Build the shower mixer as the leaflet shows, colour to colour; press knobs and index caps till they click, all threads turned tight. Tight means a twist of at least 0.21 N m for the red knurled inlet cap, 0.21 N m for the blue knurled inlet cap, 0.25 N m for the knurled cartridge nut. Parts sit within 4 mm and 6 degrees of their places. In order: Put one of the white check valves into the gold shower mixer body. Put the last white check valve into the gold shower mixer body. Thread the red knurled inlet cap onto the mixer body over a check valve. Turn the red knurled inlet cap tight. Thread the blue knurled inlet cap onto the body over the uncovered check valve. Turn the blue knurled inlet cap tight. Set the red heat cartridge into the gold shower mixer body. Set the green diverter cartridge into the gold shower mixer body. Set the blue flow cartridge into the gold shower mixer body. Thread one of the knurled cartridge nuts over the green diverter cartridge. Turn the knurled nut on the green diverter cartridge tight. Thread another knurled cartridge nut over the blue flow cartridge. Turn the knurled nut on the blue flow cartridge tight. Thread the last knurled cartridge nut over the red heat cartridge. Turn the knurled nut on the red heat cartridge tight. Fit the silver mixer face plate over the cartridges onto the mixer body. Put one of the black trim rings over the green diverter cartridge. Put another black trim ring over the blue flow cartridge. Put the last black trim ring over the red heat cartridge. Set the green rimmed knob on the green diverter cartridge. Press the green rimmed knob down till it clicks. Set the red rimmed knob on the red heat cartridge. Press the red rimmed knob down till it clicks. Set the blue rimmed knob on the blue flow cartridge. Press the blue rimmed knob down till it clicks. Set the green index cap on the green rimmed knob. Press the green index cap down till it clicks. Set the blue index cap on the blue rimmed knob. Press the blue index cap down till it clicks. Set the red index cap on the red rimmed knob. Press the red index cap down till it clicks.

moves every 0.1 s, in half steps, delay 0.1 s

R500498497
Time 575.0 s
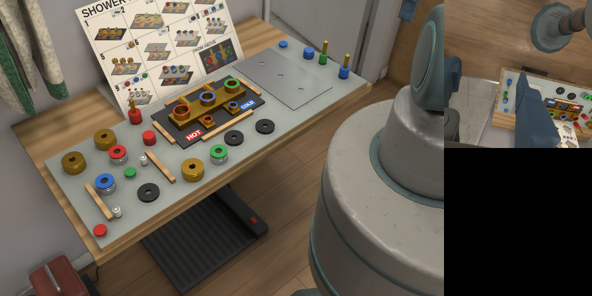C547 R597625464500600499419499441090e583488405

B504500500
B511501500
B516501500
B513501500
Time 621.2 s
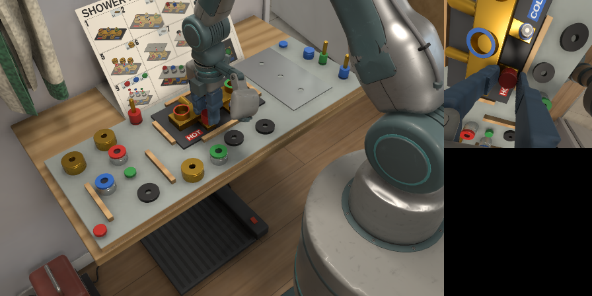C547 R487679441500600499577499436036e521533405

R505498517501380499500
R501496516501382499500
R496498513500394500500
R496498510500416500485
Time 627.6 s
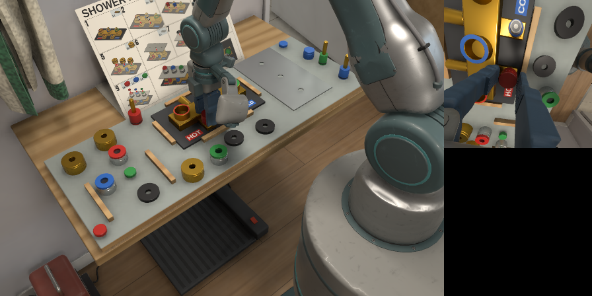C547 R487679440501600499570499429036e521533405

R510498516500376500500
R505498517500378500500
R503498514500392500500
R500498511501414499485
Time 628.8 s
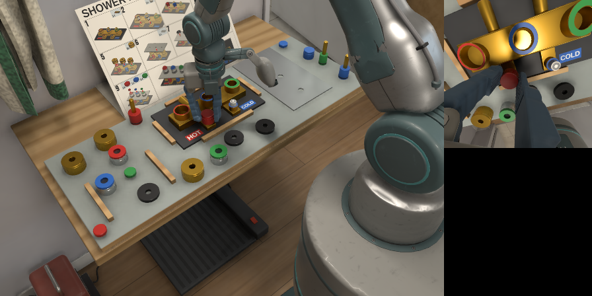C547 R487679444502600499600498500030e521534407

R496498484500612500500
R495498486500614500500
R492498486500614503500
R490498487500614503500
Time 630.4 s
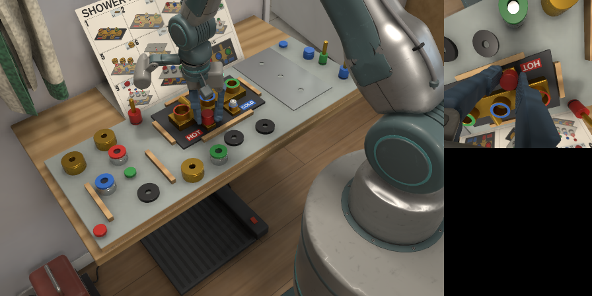C547 R479680443501600499400501505031e518536406

R508496514500604500500
R510496510500582500500
R507496504501550499500
hold
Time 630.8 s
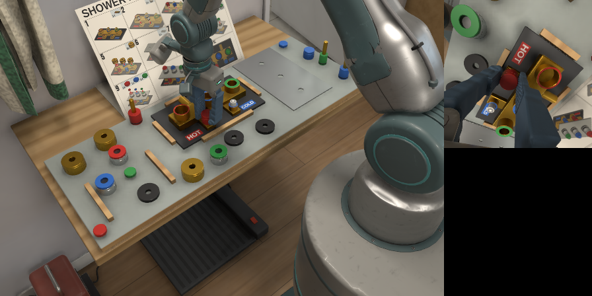C547 R480679446500600500424500565031e518537407

hold
hold
R503496497499502499510
R503496497499502499505
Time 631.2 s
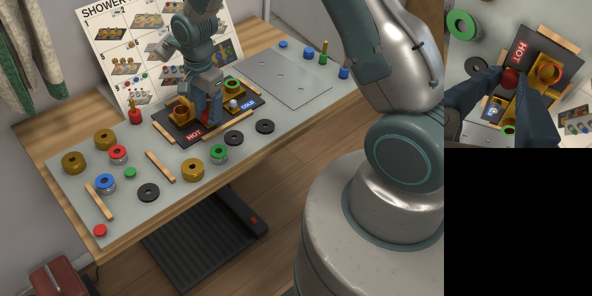C547 R480679446500600500426500567030e518536407

hold
hold
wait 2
R501496499
R500496500
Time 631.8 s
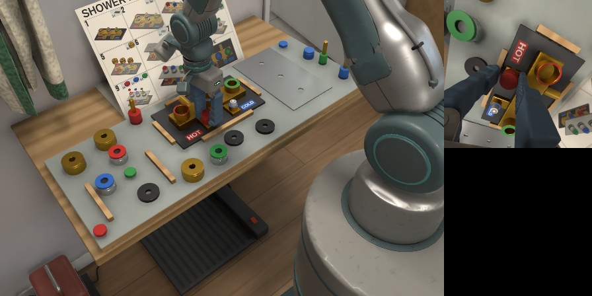C547 R480679446501600500426501568036e518537407

hold
hold
hold
R500482500
R501464501
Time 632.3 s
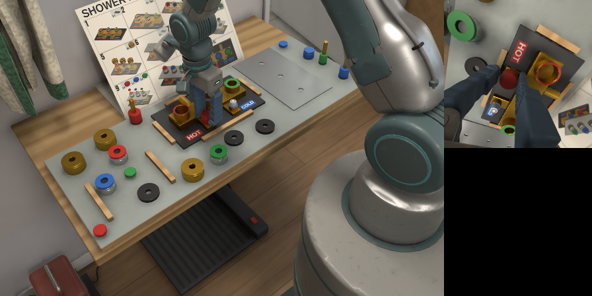C547 R480679446501600499426501567036e518537407

R504448501
R511448506500494500504
R529462525500476500500
R549478548500456500500
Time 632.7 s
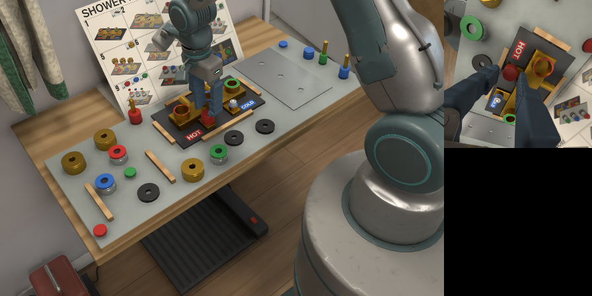C547 R481671447501600500425501566036e522532404

R568490565500440500500
R578490572500434500500
R585490574500430500500
R585490574500430500500
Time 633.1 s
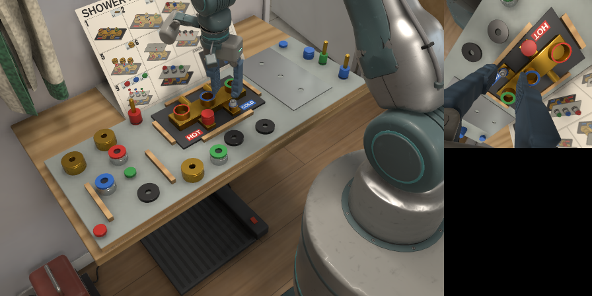C547 R494668460500600499404501528040e532531411

R586492572500430500500
R586492572500430500500
R589492572501428499500
R589490572501428499500
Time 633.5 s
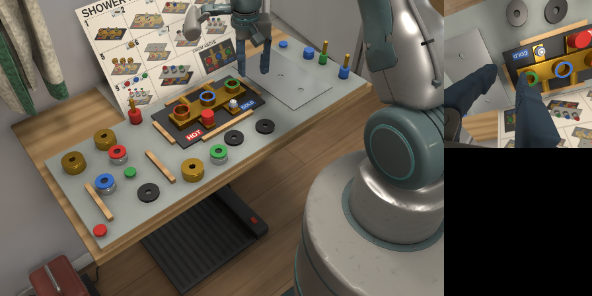C547 R509667474500600499401499485040e539532416

R591490571501430499500
R592490572500430500500
R593492574501430499500
R592490575501430499500
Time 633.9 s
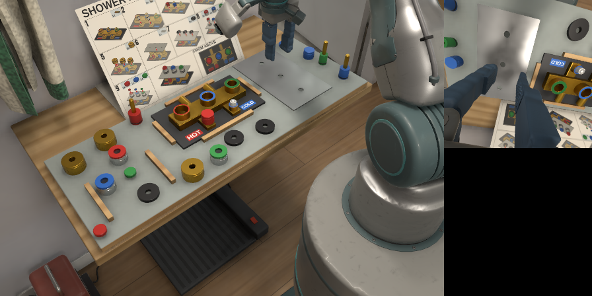C547 R527665489499600499420499440040e548535423

R591492574501430499500
R591492574501432499500
R585496568500438497500
R573500558500446497500
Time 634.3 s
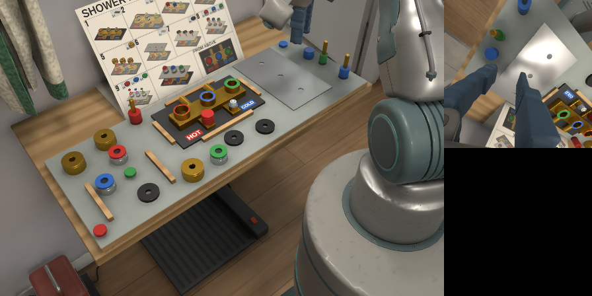C547 R548664507499600498464498407040e560543433

R546510536501466499500
R520516514501484499500
R504512501
R499504499
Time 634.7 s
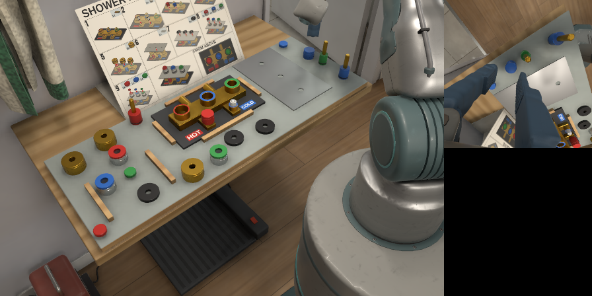C547 R557666514500600498484498401040e563547437

hold
hold
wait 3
R499496496
hold
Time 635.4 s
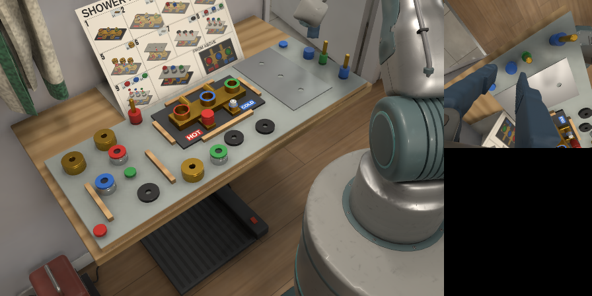C547 R557667514500600498484498401040e562548437

hold
hold
R497512497
R496532496
R493558496
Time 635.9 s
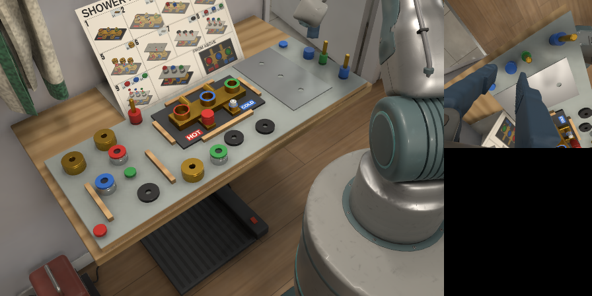C547 R556668514500600498484498401040e562548437

R493572496
R496566496
R499548499
R500526500
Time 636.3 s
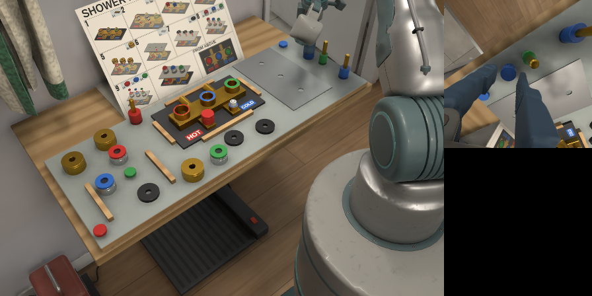C547 R555681514500600498484498401040e561555442

R501514501
R500504500
hold
hold
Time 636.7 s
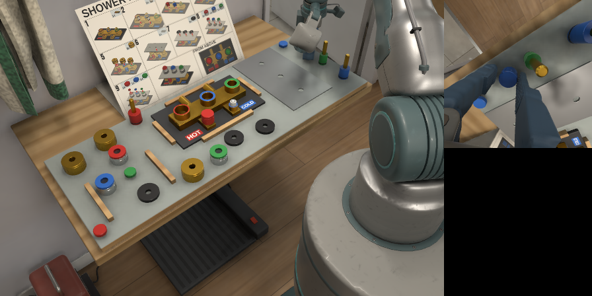C547 R555686514500600498484498401040e561558444

R500496497501500501481
hold
R501496499500500500500
hold
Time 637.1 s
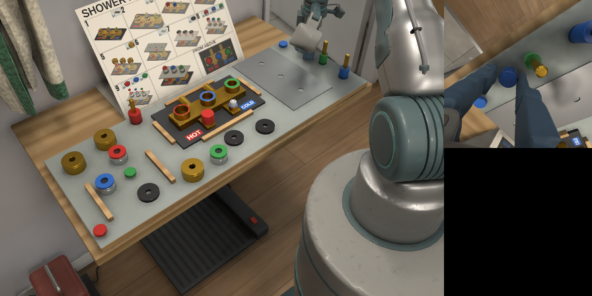C547 R555686514500600499484499401032e561558444

R499498499
hold
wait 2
R496482493500496500500
R490468484500488500500
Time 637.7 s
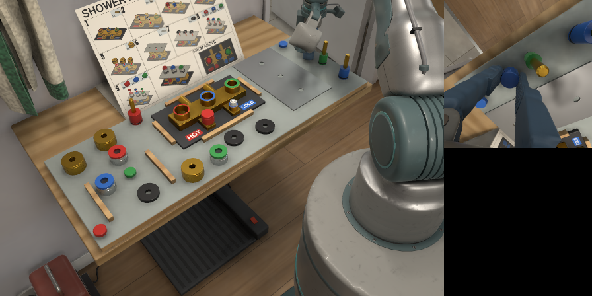C547 R555686514500600498484498401030e561558444

R471460461500464500500
R449464435500440500500
R434468420500422500500
R429472415500416500500
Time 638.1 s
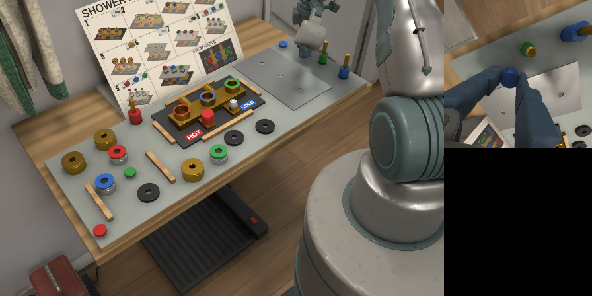C547 R548679505500600499515499401030e557547436

R429478415497414500500
R428478417497414500500
R427478418497414500500
R424476418499414501500
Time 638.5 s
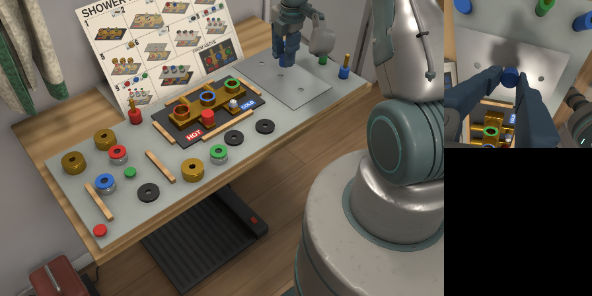C547 R536675491501600499563498422030e551540429

R422476419499414501500
R424476421500414500500
R421478424500414500500
R421478424499416501500
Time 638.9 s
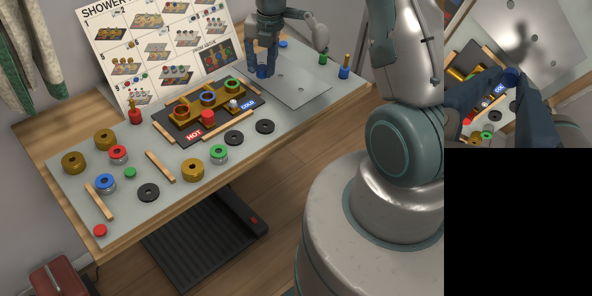C547 R519670473502600499598498481030e541531416

R422482428499422501500
R432490435499432501500
R456504457500454500500
R479512481499478501500
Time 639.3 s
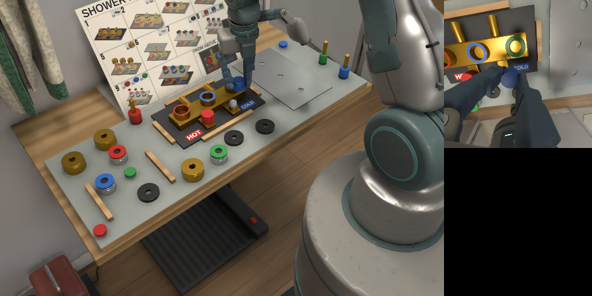C547 R505668460502600499596498528030e536529410

R496512496499494501500
R501506499
hold
hold
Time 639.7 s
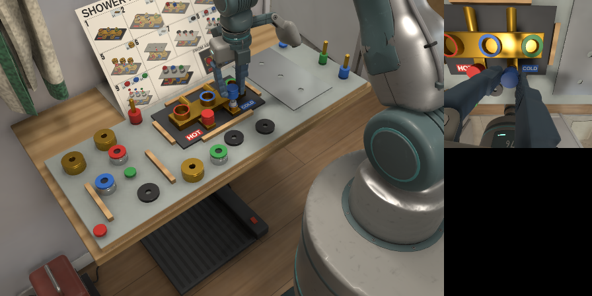C547 R502670458502600499593499538030e533530410

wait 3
R501500499
R503500500
hold
hold
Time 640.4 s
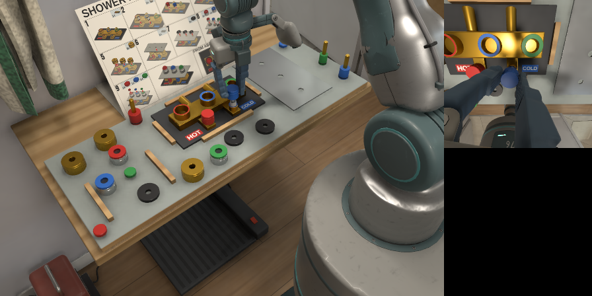C547 R503670458502600499593499538030e533530410

hold
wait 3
R501510496
R501522496
R501528496
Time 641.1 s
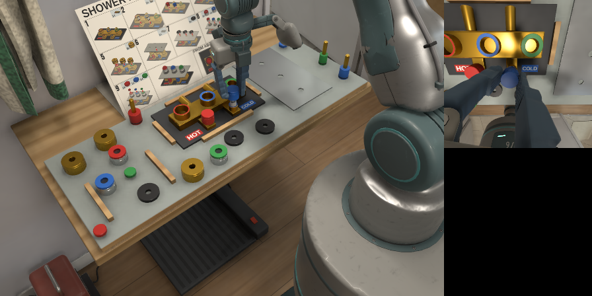C547 R503673457502600499593499538030e533531411

R500526497500506500500
R502520493500532500500
R502512490501564501500
R500506486501594501500
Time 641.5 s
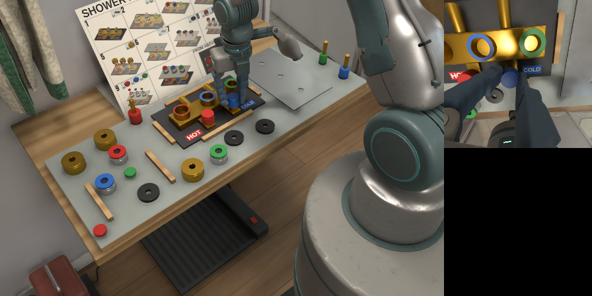C547 R503677457502600499597499524030e531533413

R498508480500614500500
R495508480500624500500
R492508480499626499500
R489508483497626500500
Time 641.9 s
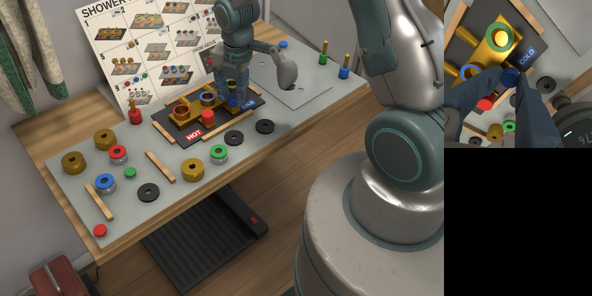C547 R503677454501600500584499446030e531533412

R485508487499626501500
R482508493500624500500
R480508497500622500500
R480508500501608501500
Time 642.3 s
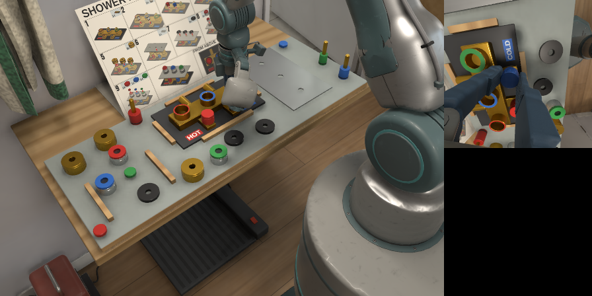C547 R500677452502600499512499401030e529533411

R484508501501588501500
R490508501500552503500
hold
R500508500499502501500
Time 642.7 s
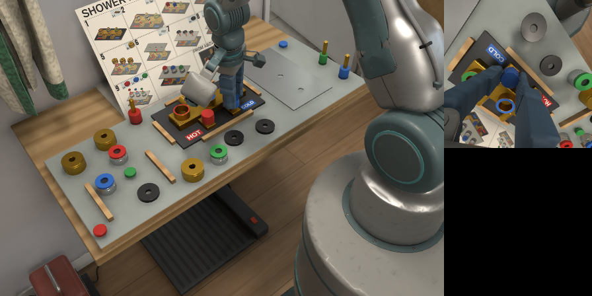C547 R497677452501600499461500408030e528533411

hold
hold
R497508500499530501500
R494508503499564501500
R494508506499596501500
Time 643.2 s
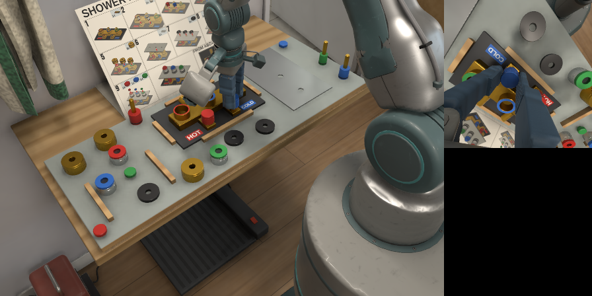C547 R497677453501600500455500411030e528533411

R496502510500614500500
R497500514501622499500
R500500517503624500500
R501500518503624500500
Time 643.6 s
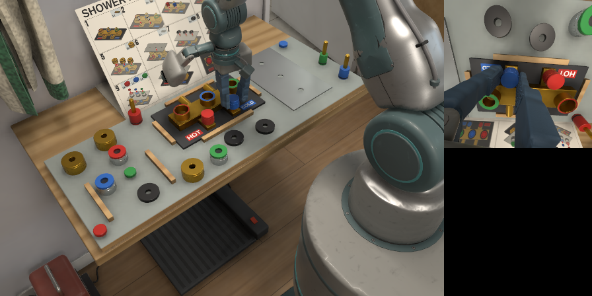C547 R496678455500600499406500466030e527535413

R503500517501622499500
R504500513501606499500
R506500509501586499500
R504500504501550499500
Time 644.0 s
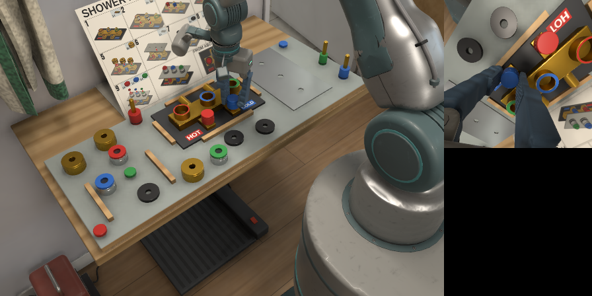C547 R496678458500600499412500547030e528536414

R503500500501520499500
hold
hold
R504498501501528499500
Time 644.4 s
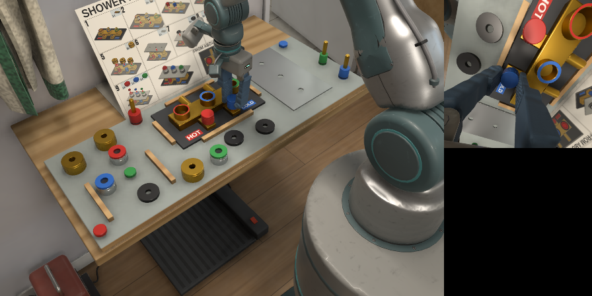C547 R497678459500600499425500566030e528536414

R507498504501558499500
R511498503501586499500
R514498503500600497500
R516498502500608497500
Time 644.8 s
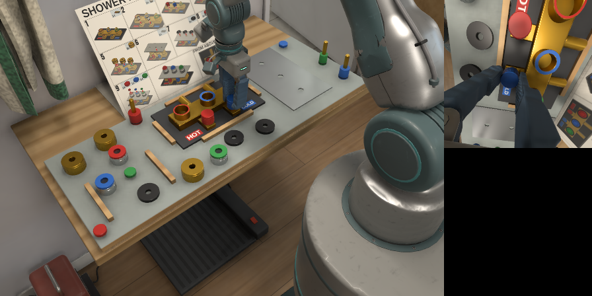C547 R498678460500600500452500588030e529536415

R516498499500608497500
R516498496500610497500
R514498492499608499500
R511498492499596499500
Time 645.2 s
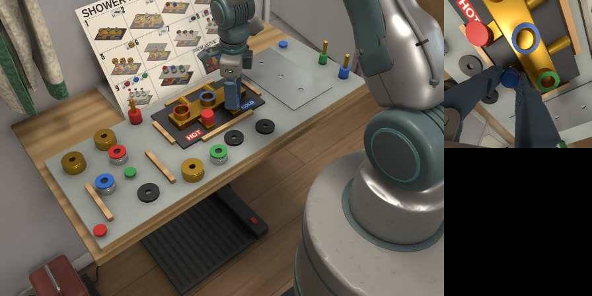C547 R500678460500600500526500596030e530535415

R509498492499576499500
R506498494499544499500
hold
R501498499499502499500
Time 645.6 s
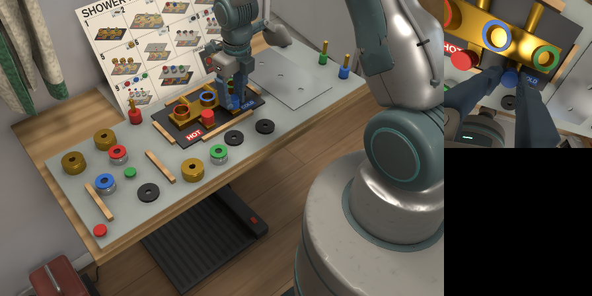C547 R502678459501600500572500569030e531535414

hold
hold
R503498500500494500510
R503498503500480500505
R498498507500442500500
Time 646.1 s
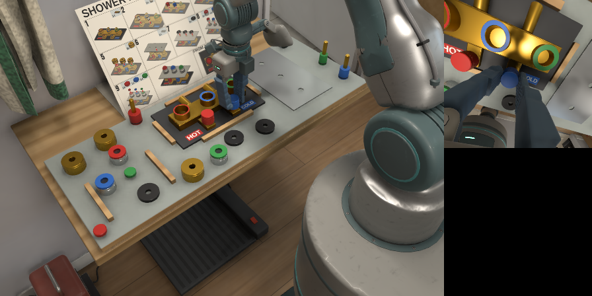C547 R502678459501600499571500570030e531535415

R493498510500404500500
R484498507500382500500
R482498501500378500500
R482496498500378500500
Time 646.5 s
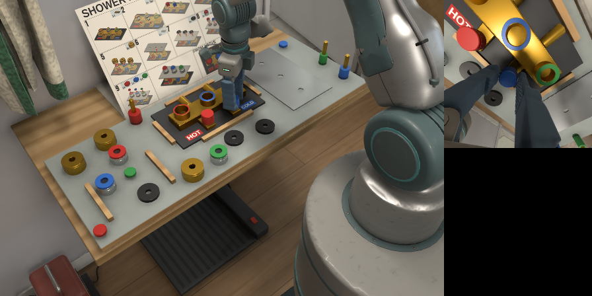C547 R500678460501600499512501599035e529536415

R483496497500380500500
R483498491500380500500
R485498487499378501500
R488498484499378501500
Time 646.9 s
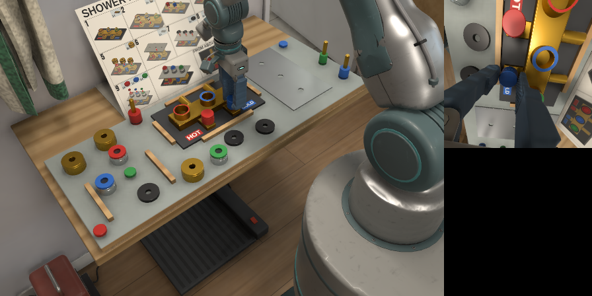C547 R497678460502600500441501581035e528536415

R492498483499380501500
R496498482499380501500
R499498482499380501500
R503496480499378501500
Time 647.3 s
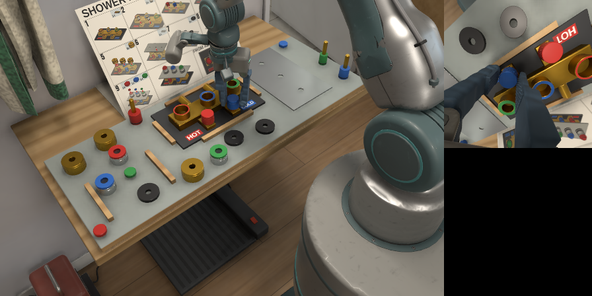C547 R495678456501600499400501498035e527535413

R506496480499378501500
R510498482499380501500
R514498486500380500500
R517498489500380500500
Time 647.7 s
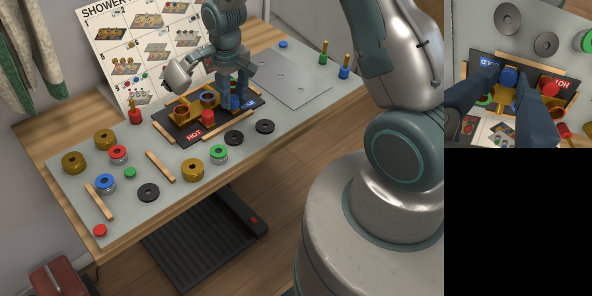C547 R496678453500600499428500430035e527534412

R519498490500378500500
R518498496499378499500
R520498500499378499500
R518498505499380499500
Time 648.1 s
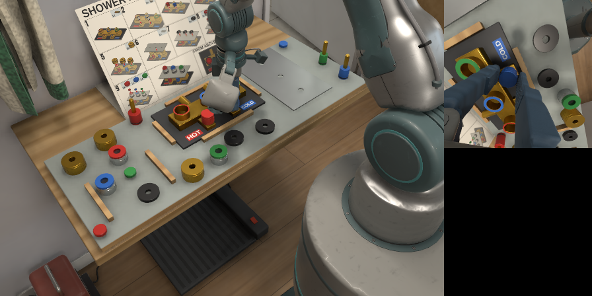C547 R499678452500600499506499400035e529533411

R518498505500380500500
R515498510500380500500
R512496513500378500500
R510498516500378500500
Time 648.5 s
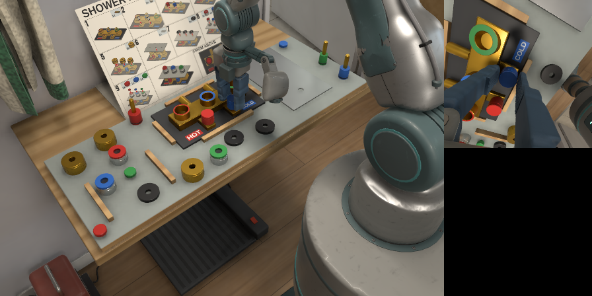C547 R503678453501600499579499439035e531533412

R507498516500382500500
R503498514500396500500
R497498511501416499485
R497498506501450499500
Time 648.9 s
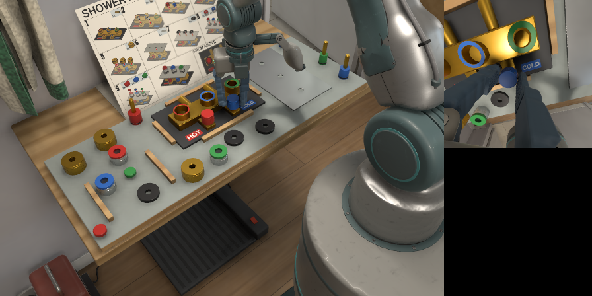C547 R504678457501600498599499516035e531534414

hold
hold
hold
hold
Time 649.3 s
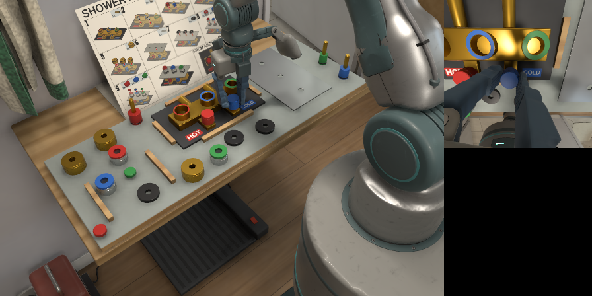C547 R503678458502600499593499538031e531534414

R503498497501506501500
R503498492501532501500
R502498487500566500500
R500498483499598501500
